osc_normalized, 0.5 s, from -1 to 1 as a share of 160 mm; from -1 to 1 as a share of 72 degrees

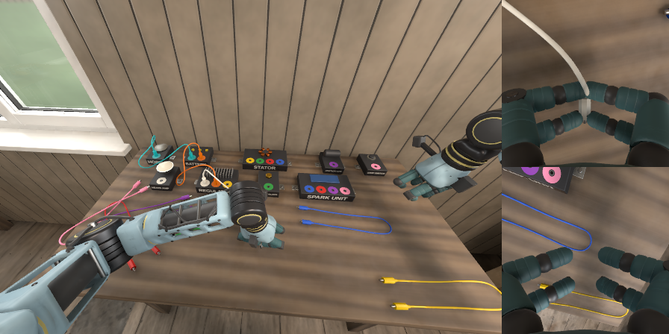R 484 -378 146, 17 7 -98, 34 -94 -1, 22, tips 19 -19 109, 19 20 109, -19 19 109, -19 -19 109. L 393 -9 20, 18 -18 -97, -20 -97 15, 0, tips 19 4 107, 19 -5 106, -19 -10 107, -19 10 107. Base. Camera 136 5 528, 73 6 -68, 8 -100 0

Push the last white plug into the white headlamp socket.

[0.000, 0.000, 0.000, 0.000, 0.000, 0.000, 0.60, 0.000, 0.000, 0.000, 0.000, 0.000, 0.000, 0.000, 0.000, 0.000, 0.000, 0.000, 0.000, 0.005, 0.001, -0.043, 0.000, 0.000, 0.000, 1.00, 0.000, 0.014, 0.015, 0.000, -0.018, 0.025, 0.000, -0.011, 0.013, 0.000, 0.007, 0.017, 0.000, 0.000, 0.000]
